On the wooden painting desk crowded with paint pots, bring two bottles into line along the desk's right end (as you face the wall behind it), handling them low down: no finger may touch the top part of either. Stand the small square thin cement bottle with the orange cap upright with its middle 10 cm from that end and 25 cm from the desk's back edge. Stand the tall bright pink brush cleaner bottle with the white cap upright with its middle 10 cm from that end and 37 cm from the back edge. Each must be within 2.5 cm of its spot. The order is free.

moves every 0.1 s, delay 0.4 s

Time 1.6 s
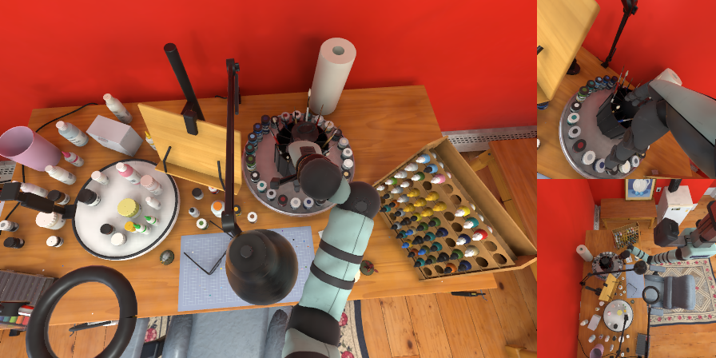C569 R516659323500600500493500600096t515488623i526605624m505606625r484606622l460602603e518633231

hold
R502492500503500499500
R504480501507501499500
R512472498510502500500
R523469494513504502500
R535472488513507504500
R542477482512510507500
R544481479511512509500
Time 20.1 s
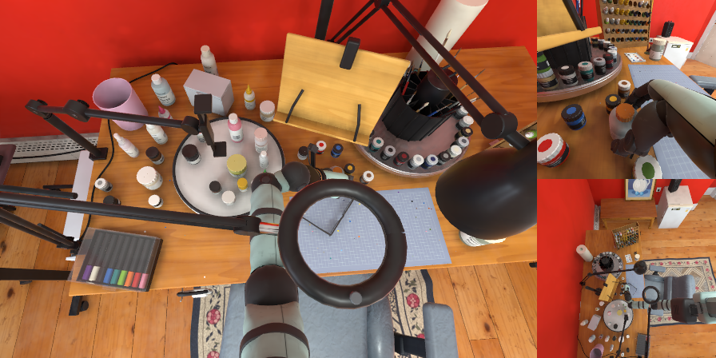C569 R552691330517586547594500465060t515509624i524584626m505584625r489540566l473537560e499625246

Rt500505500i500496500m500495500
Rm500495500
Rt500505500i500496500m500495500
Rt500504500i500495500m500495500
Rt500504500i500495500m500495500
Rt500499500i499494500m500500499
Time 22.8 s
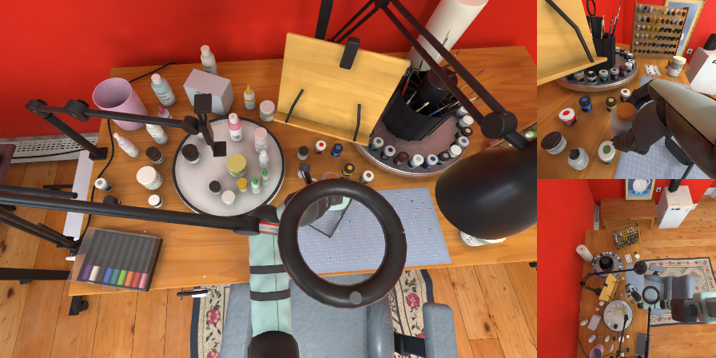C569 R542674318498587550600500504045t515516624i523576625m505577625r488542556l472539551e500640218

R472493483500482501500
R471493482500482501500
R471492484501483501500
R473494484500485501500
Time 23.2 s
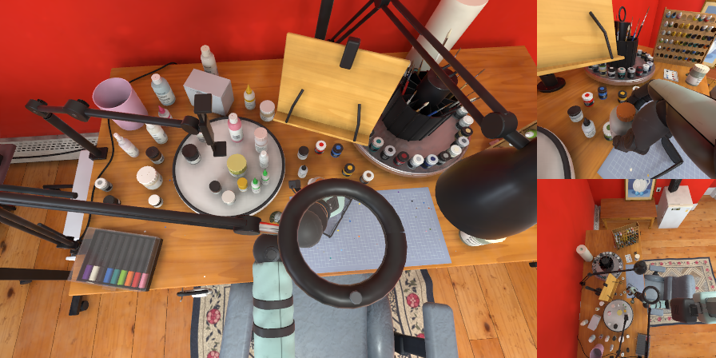C569 R532671312483587546594499535045t515516624i523576625m505577625r488542556l472539551e501644203

R476495487500487500500
R480495490500490501500
R485496492500493501500
R492498496
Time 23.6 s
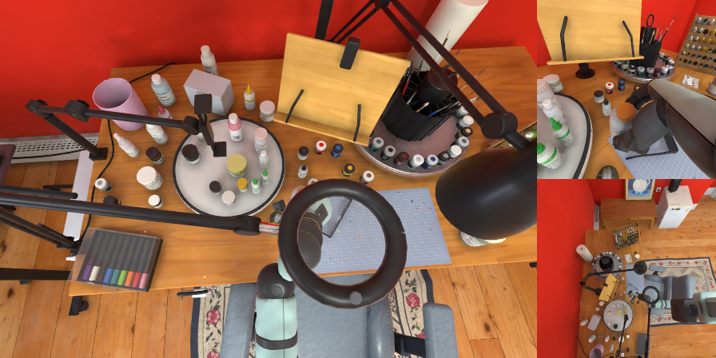C569 R521668305472587541583500556045t515516624i523576625m505576625r488542556l472539551e501645188

hold
R500499501501499501500
hold
R500500499500500500500
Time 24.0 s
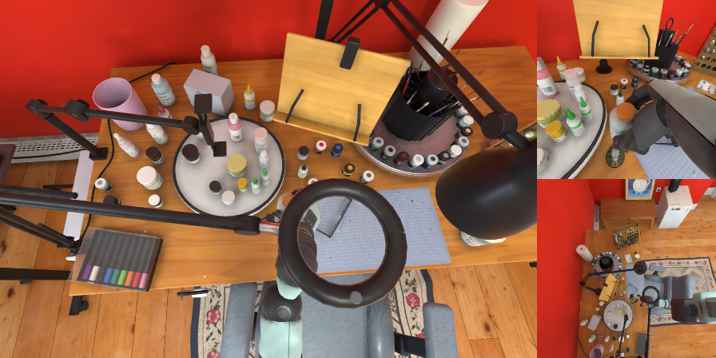C569 R510666299465587535571500571045t515516624i523576625m505576625r488542556l472539551e501645181

R499500500
hold
hold
hold
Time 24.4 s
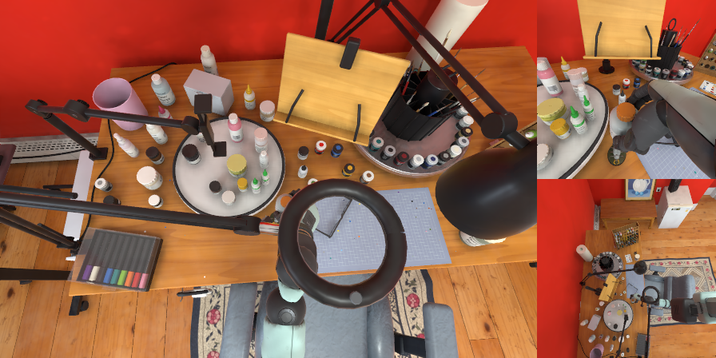C569 R510666299464586535570500572045t515516624i523576625m505576625r488542556l472539551e501645180

R500499501
R501499501
hold
hold
hold
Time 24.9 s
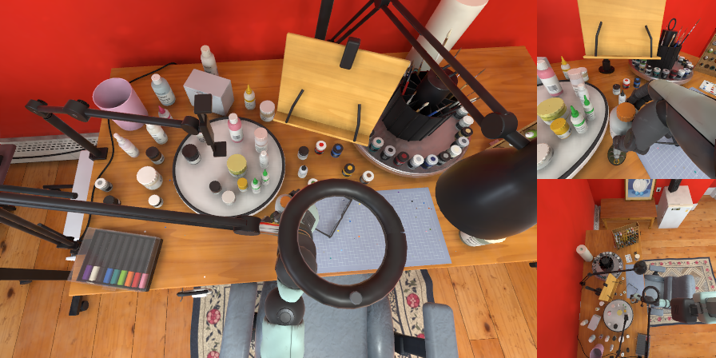C569 R509666298464587535570500572045t515516624i523576625m505576625r488542556l472539551e501645180

B500497500
B499491500
B497482500
R501500500 B495472500
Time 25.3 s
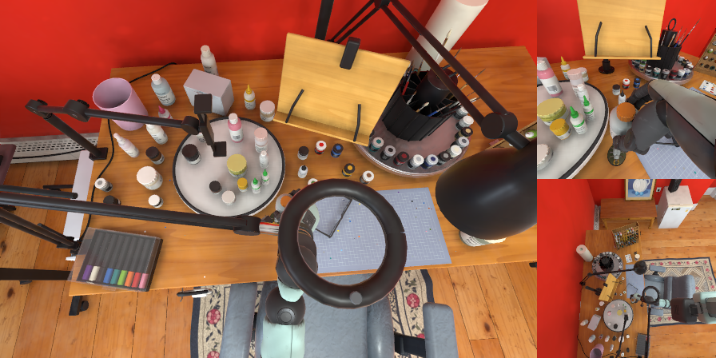C569 R510666299464587535570500572045t515516624i523576625m505576625r488542556l472539551e501645181

B494463499
B494455499
B493448499
B491442500
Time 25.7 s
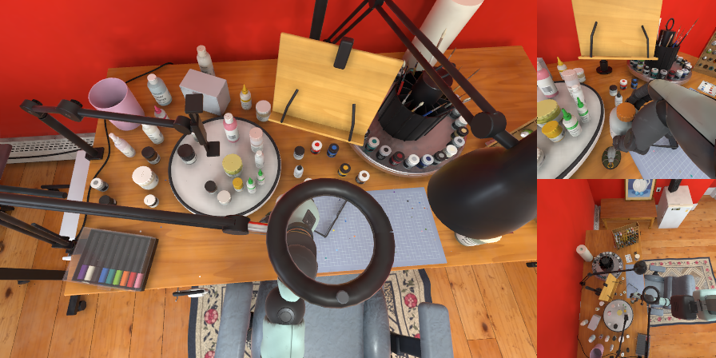C569 R510666299464587535570500571045t515516624i523576625m505576625r488542556l472539551e501645180

B490438499
B490435499
B490434499
B490433499
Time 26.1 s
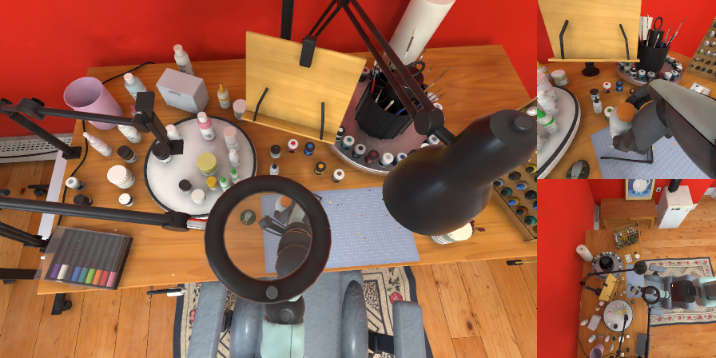C569 R510666299464587535570500571045t515516624i523576625m505576625r488542556l472539551e498645181

B490434499
B491437500
B492441500
B492447499
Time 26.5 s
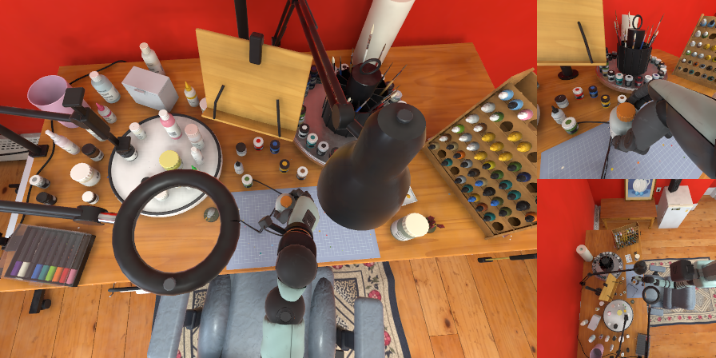C569 R510666299464587535570500571045t515516624i523576625m505576625r488542556l472539551e497645181

B493453499
B494461499
B495469500
B496478500
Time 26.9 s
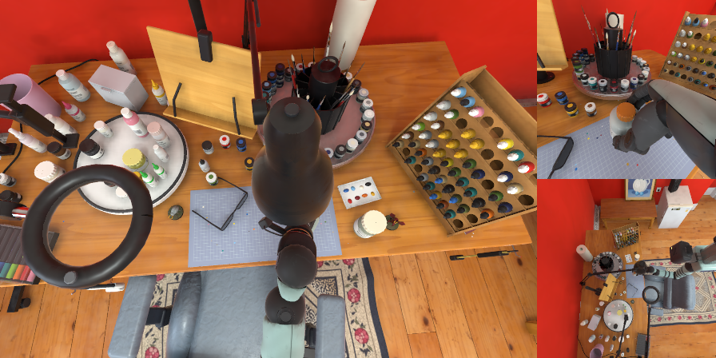C569 R510666299464587535570500572045t515516624i523576625m505576625r488542556l472539551e498645181

B498487500
B498494500
B493493500
B483485500
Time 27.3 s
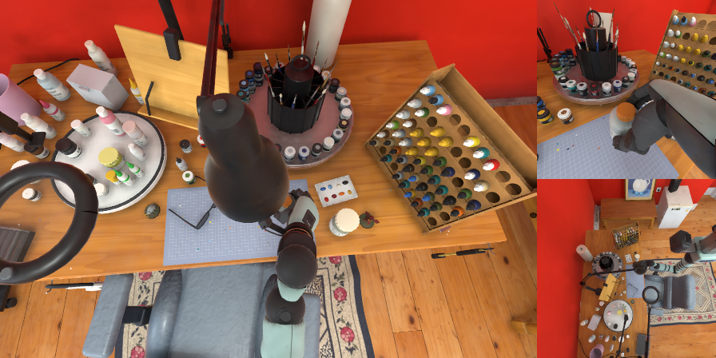C569 R510666299464587535570500572045t515516624i523576625m505576625r488542556l472539551e499645181

B472476500
B464468501
B458462501
B455459501
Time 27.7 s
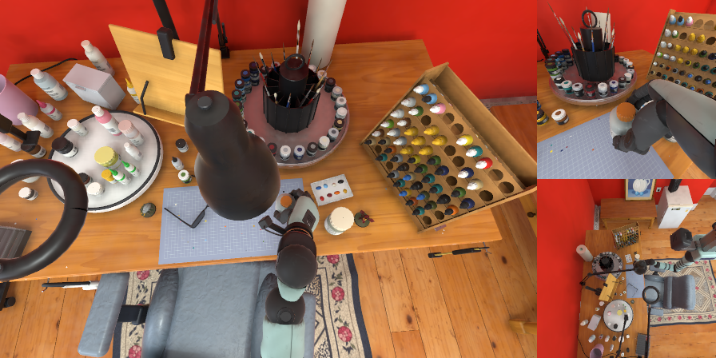C569 R509666299464586535570500572045t515516624i523576625m505576625r488542556l472539551e500645181

B455459500
B457462500
B462466501
B469472501
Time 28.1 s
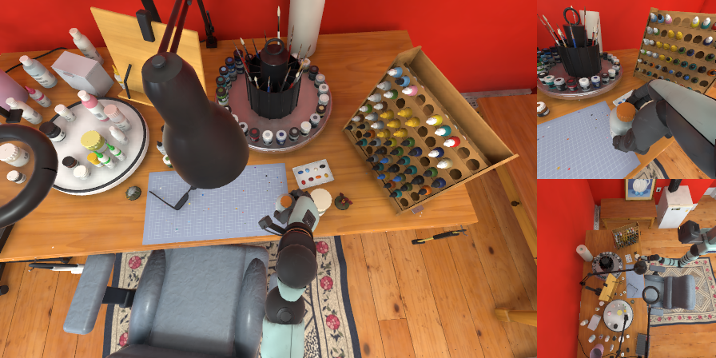C569 R510666299464587535570500572045t515516624i523576625m505576625r488542556l472539551e498645183

B478480500
B488489500
B497495500
B501493500
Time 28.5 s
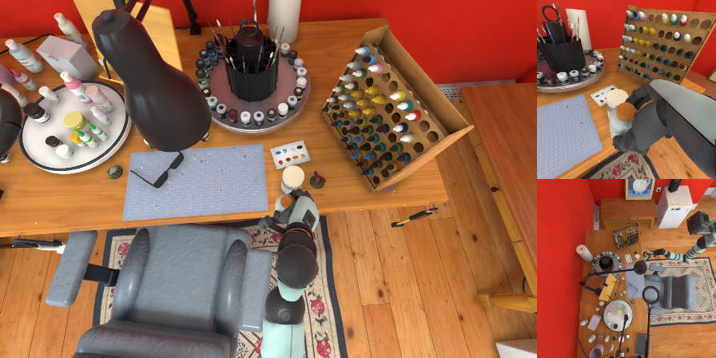C569 R510666299464587535570500572045t515516624i523576625m505576625r488542556l472539551e499645182

B501485500
B499475500
B499467500
B499459500
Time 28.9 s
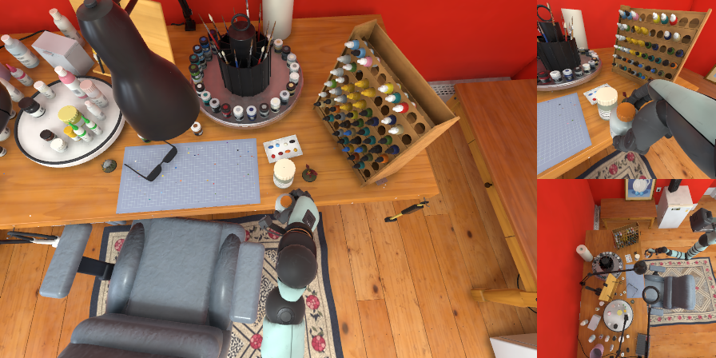C569 R510666299464587535570500572045t515516624i523576625m505576625r488542556l472539551e501645180

B500452501
B500446501
B499441500
B499437500
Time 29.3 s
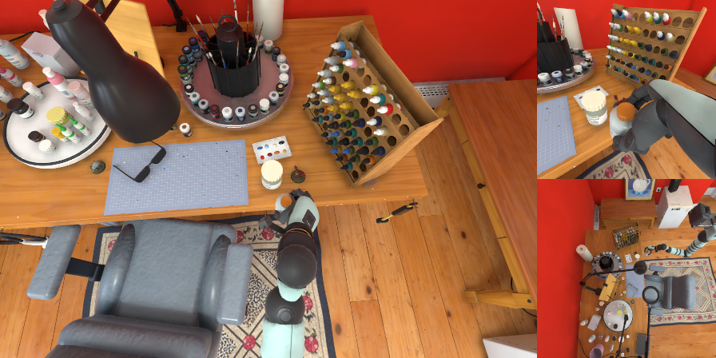C569 R510666299464587535570500571045t515516624i523576625m505576625r488542556l472539551e499645180

B499434500
B500432500
B500431500
B500431501
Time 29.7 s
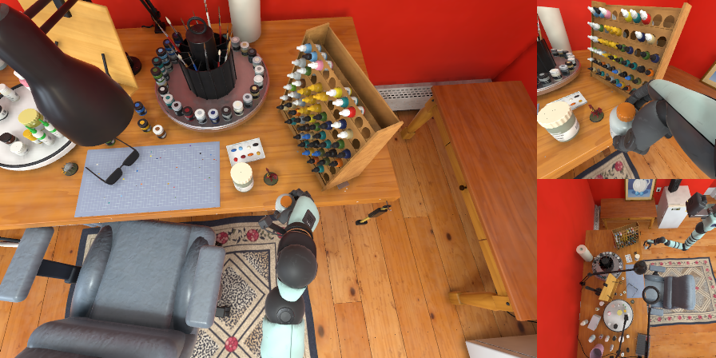C569 R510666299464587535570500571045t515516624i523576625m505576625r488542556l472539551e497645180

B499433501
B499436500
B500440500
B500444500
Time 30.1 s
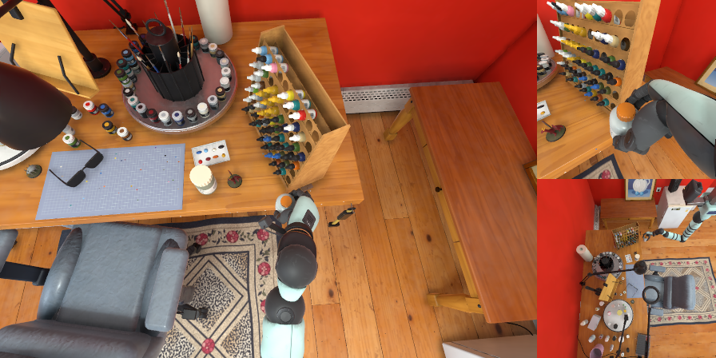C569 R510666299464587535570500571045t515516624i523576625m505576625r488542556l472539551e497645180

B500450500
B499456500
B500464501
B500472501
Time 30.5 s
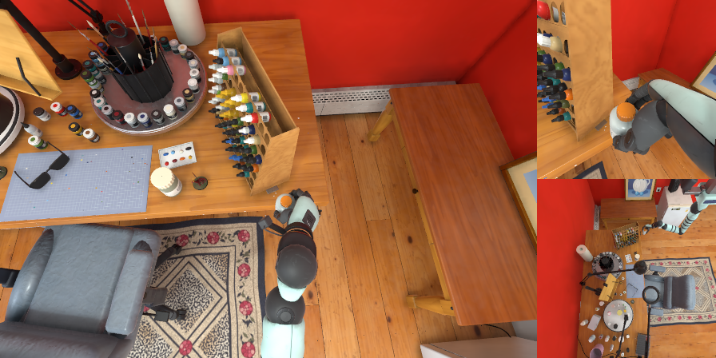C569 R510666299464587535570500572045t515516624i523576625m505576625r488542556l472539551e498645180

B500480500
B500489500
B501496500
B507497500
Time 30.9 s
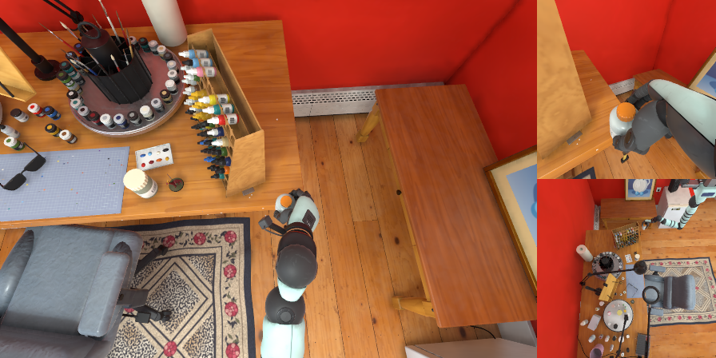C569 R510666299464587535570500572045t515516624i523576625m505576625r488542556l472539551e499645180

B516494500
B526490500
B534486500
B542483500
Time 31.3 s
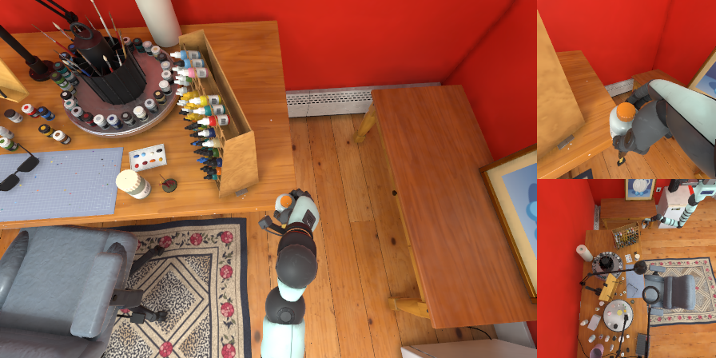C569 R510666299464587535570500572045t515516624i523576625m505576625r488542556l472539551e501645180

B549481499
B554479499
B558477500
B560476500
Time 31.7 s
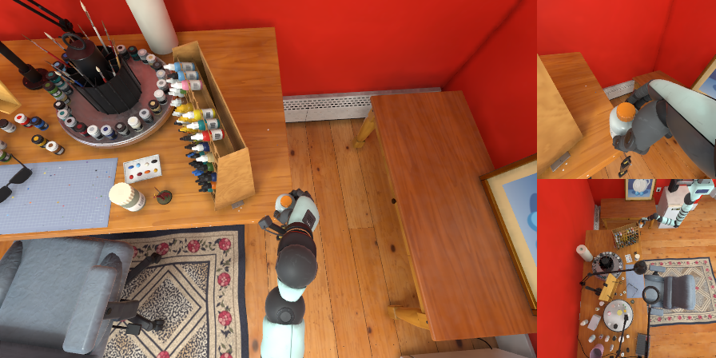C569 R510666299464587535570500571045t515516624i523576625m505576625r488542556l472539551e500645178

B562476500
B562476500
B560477500
B557478500
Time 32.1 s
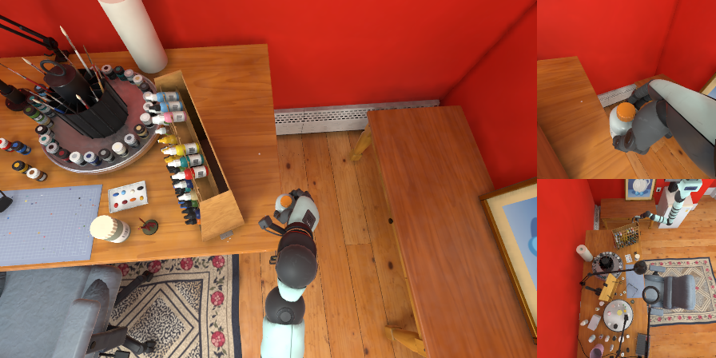C569 R510666299464587535570500571045t515516624i523576625m505576625r488542556l472539551e500645177

B553479500
B548481500
B540484500
B532487500
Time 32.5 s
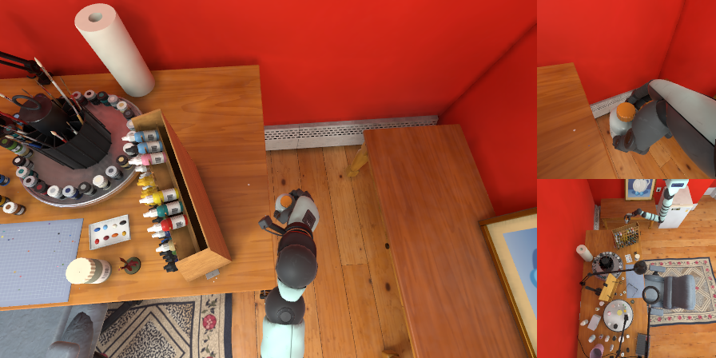C569 R510666299464587535570500572045t515516624i523576625m505576625r488542556l472539551e500645177

B524491500
B515495500
hold
hold
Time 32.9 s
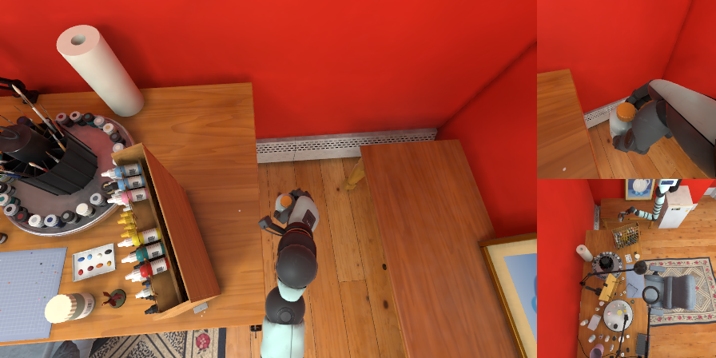C569 R510666299464587535570500572045t515516624i523576625m505576625r488542556l472539551e500645179

hold
hold
hold
hold
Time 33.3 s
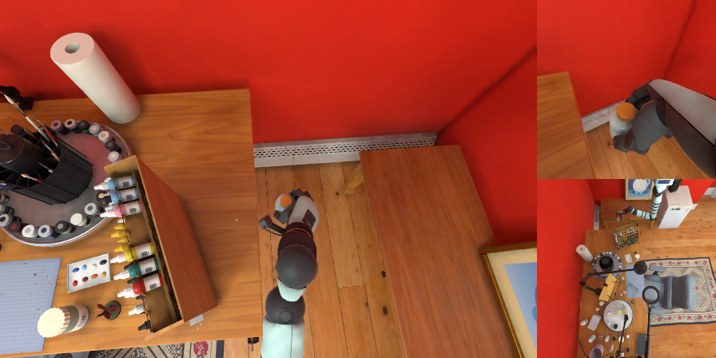C569 R510666299464587535570500572045t515516624i523576625m505576625r488542556l472539551e501645181

R493504510500499500500
R486508521500498500500
R481511531500498499500
R479513534499497499500
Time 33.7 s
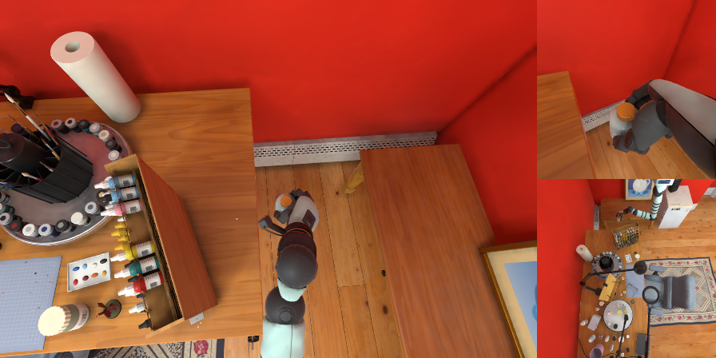C569 R510666299464587535570500572045t515516624i523576625m505576625r488542556l472539551e501645181

R475515538499496499500
R474516541499496499500
R473516542500497499500
R474515541500497500500
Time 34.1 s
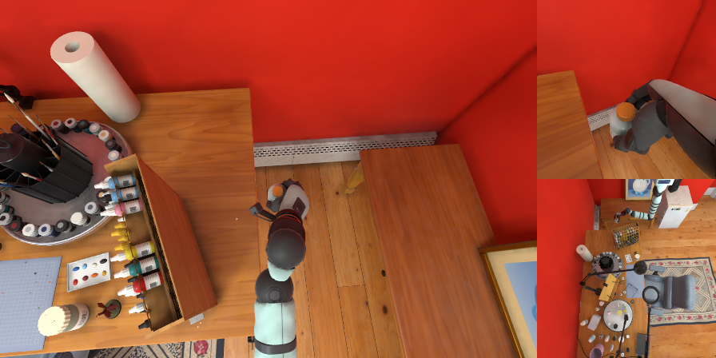C569 R503670309464587534568500574045t515516624i523576625m505576625r488542556l472539551e501645188

R474515538499496500500
R474513536500496499500
R475510532500497499500
R476509528500497500500
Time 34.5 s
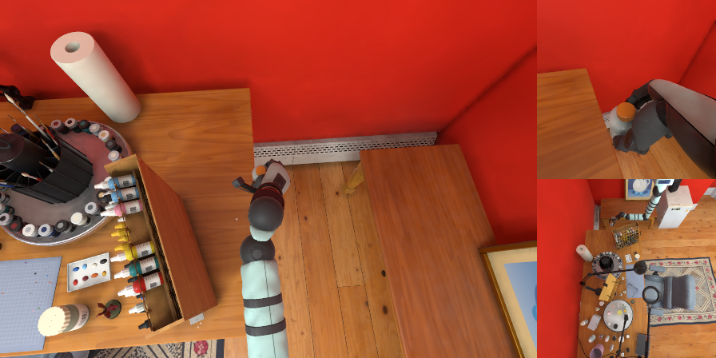C569 R492677327463588530563500577045t515516624i523576625m505576625r488542556l472539551e499644205

R476508526500497500500
R475507525500497500500
R474506525501496500500
R475506524501496500500
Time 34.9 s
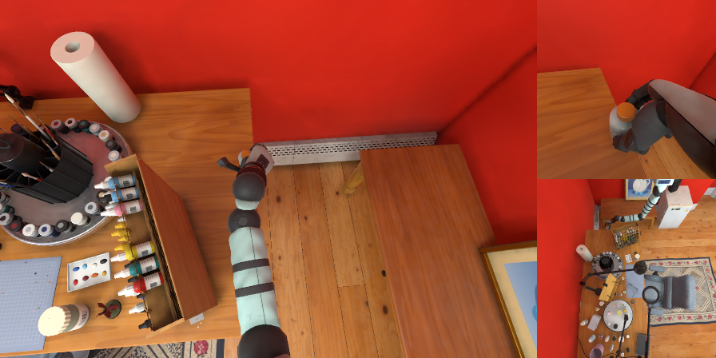C569 R480683342462588528559500581045t515516624i523576625m505576625r488542556l472539551e496639221

R478506520500497500500
R481506516500498500500
R486507512
R489507509500499500500
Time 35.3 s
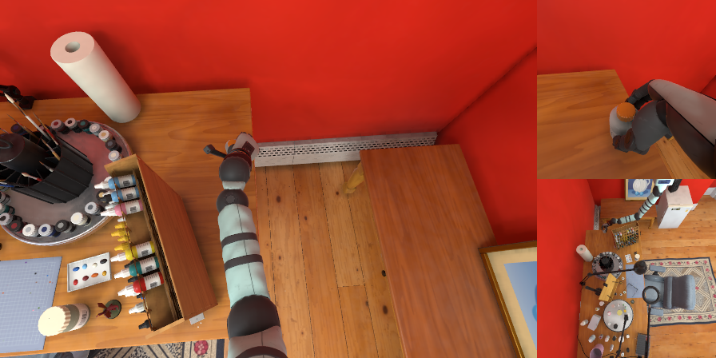C569 R469686353461588526554500584045t515516624i523576625m505576625r488542556l472539551e491633233

R492506506
R496505503
R498505501
R499505501
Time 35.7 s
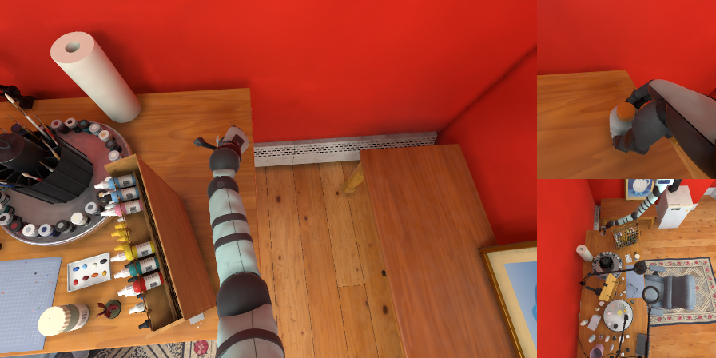C569 R462689360460588524552500585045t515516624i523576625m505576625r488542556l472539551e487626243

hold
hold
hold
hold
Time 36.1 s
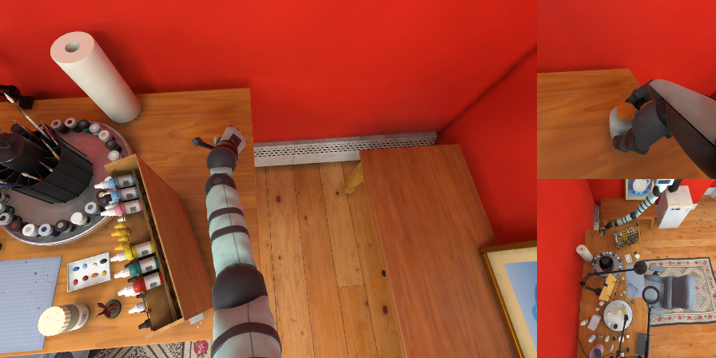C569 R460692361460588524552500586045t515516624i523576625m505576625r488542556l472539551e485623247

hold
R500501499
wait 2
Rt501507499i500497500m500496499l500501500
Rt499500500i500499500m500499500l500500501
Rt500499500i500501500m500501500l500499500
hold
Rt500499500i500501500m500501500l500500499
Ri500501500m500501500
Rt500495500i501505500m500505500r500500501l500500501
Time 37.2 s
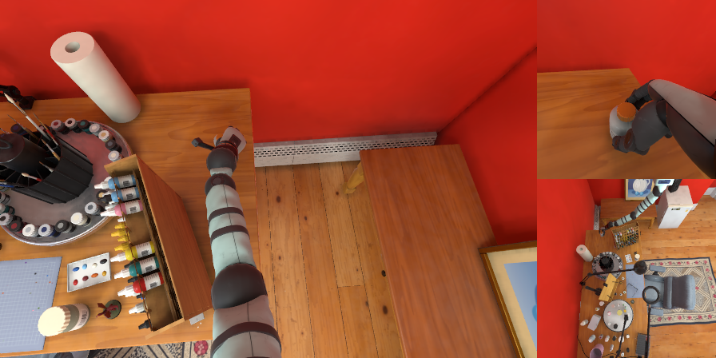C569 R460692361460588524552500586048t515514624i523577625m505577625r488542556l472539552e485623247

Rt500493500i501509500m500508500r500499505l500499504
Rt500492500i501509500m500509500r500499505l500499505
Rr500499505l500499505
Rr500499505l500500504
Rr500499505l500500503
R504498498l500500502
